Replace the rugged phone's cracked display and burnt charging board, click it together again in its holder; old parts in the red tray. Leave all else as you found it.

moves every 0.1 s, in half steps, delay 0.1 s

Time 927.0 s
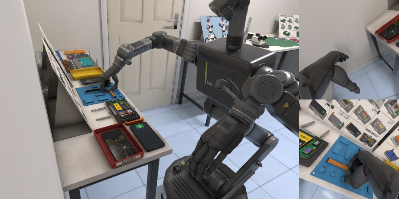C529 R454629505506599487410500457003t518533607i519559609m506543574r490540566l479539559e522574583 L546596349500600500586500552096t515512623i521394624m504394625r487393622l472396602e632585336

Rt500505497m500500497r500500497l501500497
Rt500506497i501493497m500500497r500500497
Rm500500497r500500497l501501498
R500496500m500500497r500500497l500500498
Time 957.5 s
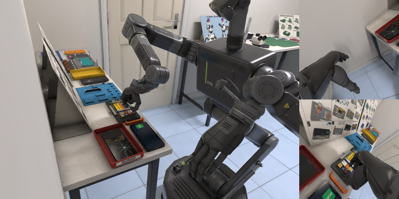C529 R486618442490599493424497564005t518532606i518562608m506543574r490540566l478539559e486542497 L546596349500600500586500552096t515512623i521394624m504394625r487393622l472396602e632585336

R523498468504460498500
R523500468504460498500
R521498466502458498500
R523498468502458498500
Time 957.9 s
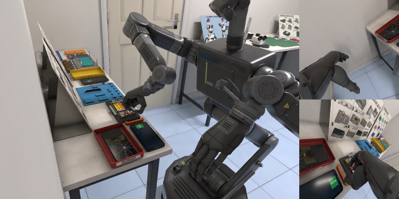C529 R490618436492599493410496544005t518532606i518562608m506543574r490540566l478539559e488540493 L546596349500600500586500552096t515512623i521394624m504394625r487393622l472396602e632585336

R523498468504460498500
R523498468504460498500
R523498468504460498500
R523498468502460498500
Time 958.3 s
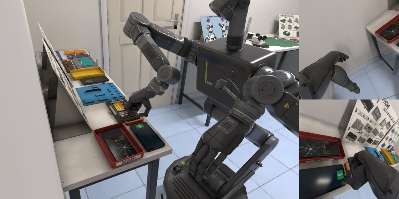C529 R495618429496600495401496513005t518532606i518562608m506543574r490540566l478539559e489539491 L546596349500600500586500552096t515512623i521394624m504394625r487393622l472396602e632585336

R521496468502460498500
R521498468502460498500
R519498472504460498500
R518498473504460498500
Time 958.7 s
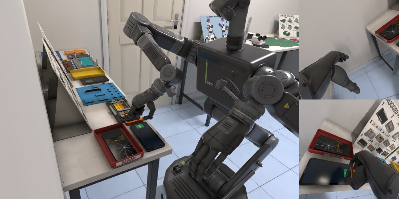C529 R500618422498600496401498485005t518532606i518562608m506543574r490540566l478539559e489539490 L546596349500600500586500552096t515512623i521394624m504394625r487393622l472396602e632585336

R516498475502460498500
R516498479502462498500
R514500481502470498500e500500500
R514500481e505494488
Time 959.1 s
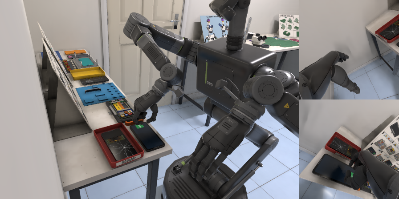C529 R503618416500600499409499459005t518532606i518562608m506543574r490540566l478539559e489540491 L546596349500600500586500552096t515512623i521394624m504394625r487393622l472396602e632585336

R511500485e508496481
R509500493e503500488
hold
hold
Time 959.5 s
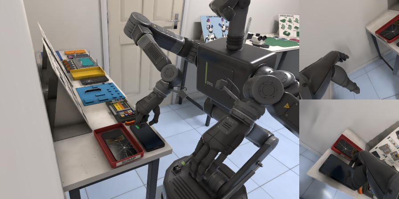C529 R505619413500600500412500453005t518532606i518562608m506543574r490540566l478539559e490539488 L546596349500600500586500552096t515512623i521394624m504394625r487393622l472396602e632585336

hold
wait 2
Rt500499502i499502503m500500501
Rt500493509i499510512m499501512
Rt501481517i499525517m498512533
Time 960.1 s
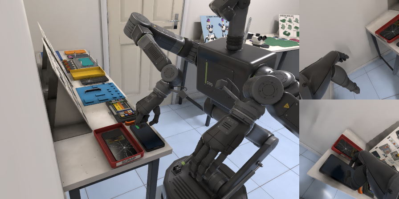C529 R505619413500600500412500453005t518532606i518562608m506543574r490540566l478539559e490539488 L546596349500600500586500552096t515512623i521394624m504394625r487393622l472396602e632585336

Rt499464515i502535512m498541546
Rt500465507i505530503m500554536
Rt498477500i506516499m502547515
Rt498491498i504506499m502526502
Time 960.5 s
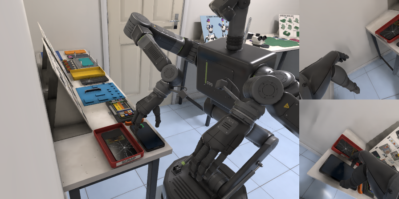C529 R505619413500600500412500453064t517503625i518595626m504569619r490540566l478539559e490539488 L546596349500600500586500552096t515512623i521394624m504394625r487393622l472396602e632585336

Rt498497499
hold
R502502504t499506501i501495501m500496499
R502506504
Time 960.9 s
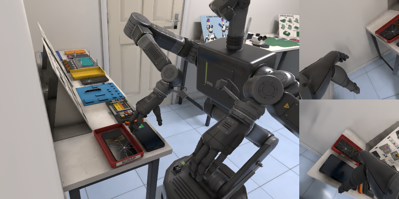C529 R505619413500600500412500453096t515488623i523606624m506606626r490540566l478539559e490539488 L546596349500600500586500552096t515512623i521394624m504394625r487393622l472396602e632585336

R502512504t500505501i500496501m500496500
R502514504t500504501
R504516504t501500500i500499500m500498500
R504516504t500499500
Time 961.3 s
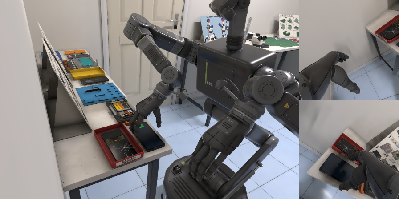C529 R505621414500600500412500453091t515495625i524600626m506601625r490540566l478539559e489540488 L546596349500600500586500552096t515512623i521394624m504394625r487393622l472396602e632585336

R504516502500498500500
R502518502
R502520502
R500518504
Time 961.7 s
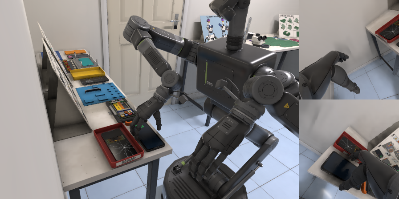C529 R506625414500600500412500452091t515494624i524599626m506600625r490540566l478539559e489543487 L546596349500600500586500552096t515512623i521394624m504394625r487393622l472396602e632585336

R500514502
Rm501500500
hold
hold
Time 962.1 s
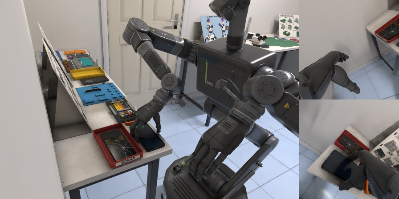C529 R506627414500600500412500452090t515494625i524599626m506599625r490540566l478539559e489544486 L546596349500600500586500552096t515512623i521394624m504394625r487393622l472396602e632585336

Rt500505500i500495500m500494501
Rt500511500i500489500m500488501
Rt500511500i500489500m500487501
Ri500491500m500489500
Rt500505501i500499500m500501500
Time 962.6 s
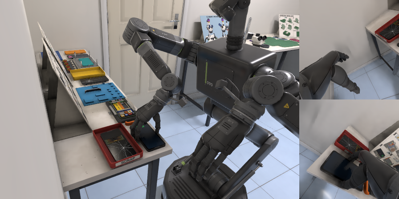C529 R506627414499600499412499452077t515500624i524592625m506593625r490540566l478539559e489544486 L546596349500600500586500552096t515512623i521394624m504394625r487393622l472396602e632585336

Rt501513502i499497501m500498500r500500497l501500498
Rt501519501i499494501m500496500
Ri499492501m500494500r500500497l501501497
Ri499491500m500492500r500500497
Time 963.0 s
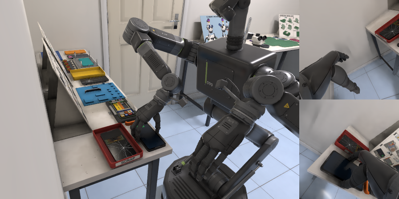C529 R506627414500600499412499452076t515501625i524592626m506593625r490540564l479540558e489544486 L546596349500600500586500552096t515512623i521394624m504394625r487393622l472396602e632585336

Rl501500498 L500498502
R502498504r500500497l500500498
R502492504
R502482502m500493500r500501497l500500498
R500468502
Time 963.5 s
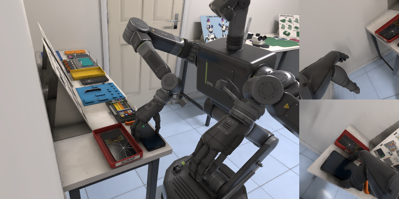C529 R506627414500600500412500452075t515502625i523592625m506593625r490540560l479540554e489544486 L546596349500600500586500552096t515512623i521394624m504394625r487393622l472396602e632585336

R500464502i500491501r500501498l500501498
R500468502
R502478502
Rr500501499l500501499
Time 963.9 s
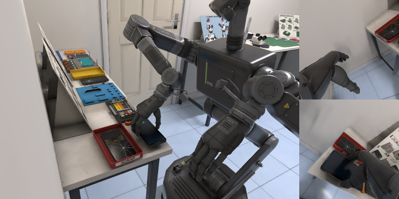C529 R506621414500600500412500452075t515502625i524592626m506593625r490541557l478541552e489541488 L546596349500600500586500552096t515512623i521394624m504394625r487393622l472396602e632585336

hold
hold
R493494513
R486490525
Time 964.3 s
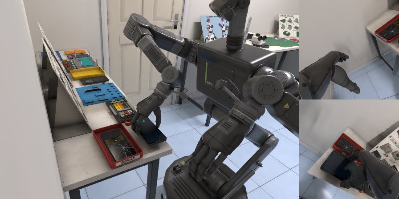C529 R506620414500600500412500452075t515502625i524592626m506593625r490542556l478542551e489540488 L546596349500600500586500552096t515512623i521394624m504394625r487393622l472396602e632585336

R472488546
R460492563
R451494580500502502500e486498593
R444496589e491500606
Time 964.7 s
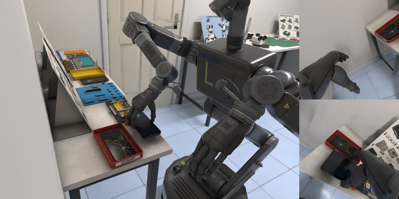C529 R500619423500600500412500452075t515502625i524592626m506593625r490542556l478542551e487540498 L546596349500600500586500552096t515512623i521394624m504394625r487393622l472396602e632585336

R441498595e496508616
R441498595e503512621
R441498595500500502500e511518621
R444498591e520520618
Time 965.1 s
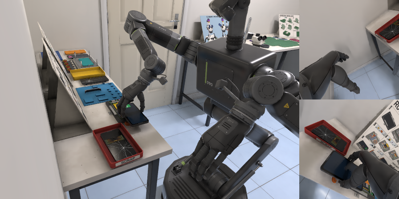C529 R488619441499600499412499453075t515502625i524592626m506593625r490542556l478542551e486541521 L546596349500600500586500552096t515512623i521394624m504394625r487393622l472396602e632585336

R449500582500502502500e521530608
R458502569e518546594
R470506550
R481510532
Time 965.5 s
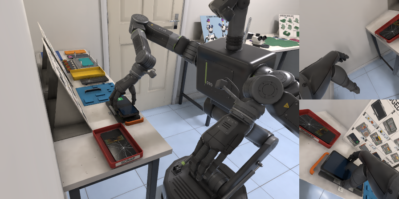C529 R478619456499600499412498453075t515502625i524592626m506593625r490542556l478542551e489547542 L546596349500600500586500552096t515512623i521394624m504394625r487393622l472396602e632585336

R493508515
R497504506
hold
hold
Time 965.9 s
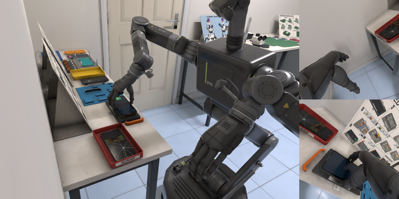C529 R476621459498600499412498453075t515502625i524592626m506593625r490542556l478542551e491551547 L546596349500600500586500552096t515512623i521394624m504394625r487393622l472396602e632585336

R502498500
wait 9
R500500500
R498504500500500498500
R498506500
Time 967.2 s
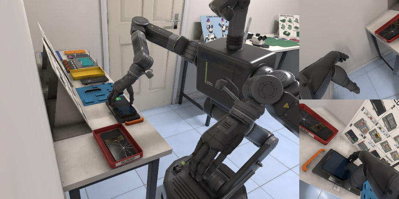C529 R476621459498600499412498453075t515502625i524592626m506593625r490542556l478542551e490551547 L546596349500600500586500552096t515512623i521394624m504394625r487393622l472396602e632585336

R500506500
R502506500
R502506500
R502508502
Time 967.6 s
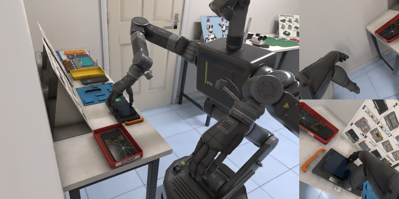C529 R476623459499600500412499453075t515502625i524592626m506593625r490542556l478542551e490551546 L546596349500600500586500552096t515512623i521394624m504394625r487393622l472396602e632585336

R502510502
R502512502
R502514502
R502516502
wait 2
